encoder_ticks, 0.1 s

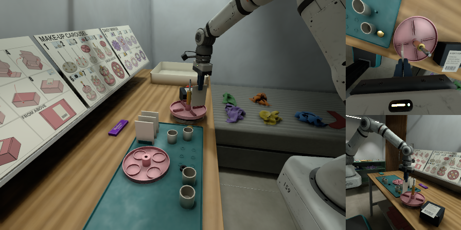R joints 58 39 85 0 57 -78, 384 -515 186, 1 0 -100, 34 -94 0, 3. Torso joints 502. Camera 468 288 483, 5 -87 -50, -100 -7 2
2708,2486,3014,2053,2692,1162,3,502

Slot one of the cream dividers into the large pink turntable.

2744,2524,2942,2047,2724,1077,0,502
